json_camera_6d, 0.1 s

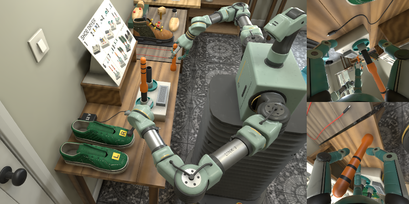R 133 -285 1419, -47 56 68, 34 83 -45, 47, tips 0 -32 146, 27 16 147, -27 15 147. L -49 50 1063, -2 -4 100, -100 -6 -2, 111, tips 0 64 147, 55 -32 147, -55 -32 147. Base. Camera 951, 1 -68 -73
{"right": {"position": [0.133, -0.285, 1.419], "rotation": [0.815, -0.014, 0.580, 0.336, 0.826, -0.453], "gripper": 0.047, "thumb": [0.000, -0.032, 0.146], "index": [0.027, 0.016, 0.147], "middle": [-0.027, 0.015, 0.147]}, "left": {"position": [-0.049, 0.050, 1.063], "rotation": [-0.056, 0.998, 0.036, -0.998, -0.055, -0.020], "gripper": 0.111, "thumb": [0.000, 0.064, 0.147], "index": [0.055, -0.032, 0.147], "middle": [-0.055, -0.032, 0.147]}, "base": [0.000, 0.000, 0.000]}

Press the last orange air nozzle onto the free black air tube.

{"right": {"position": [0.133, -0.284, 1.420], "rotation": [0.815, -0.014, 0.580, 0.336, 0.826, -0.453], "gripper": 0.024, "thumb": [0.000, -0.020, 0.146], "index": [0.017, 0.010, 0.147], "middle": [-0.016, 0.009, 0.147]}, "left": {"position": [-0.049, 0.050, 1.063], "rotation": [-0.056, 0.998, 0.037, -0.998, -0.055, -0.020], "gripper": 0.111, "thumb": [0.000, 0.064, 0.147], "index": [0.055, -0.032, 0.147], "middle": [-0.055, -0.032, 0.147]}, "base": [0.000, 0.000, 0.000]}
